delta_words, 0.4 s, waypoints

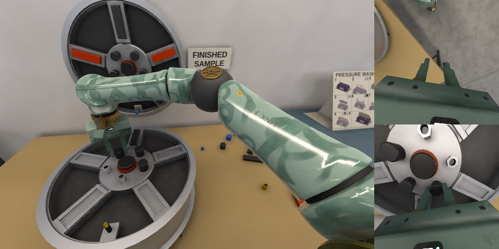R -231 343 350, -1 100 0, -88 -1 -47, 29. L -504 259 -77, 0 100 0, -67 0 -74, 35. Base. Head -32 34. Camera 528, 0 56 83, 100 0 0

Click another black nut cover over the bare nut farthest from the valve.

R down 12 tipaway 0 close 29 L away 1 tipaway 0 B500500500
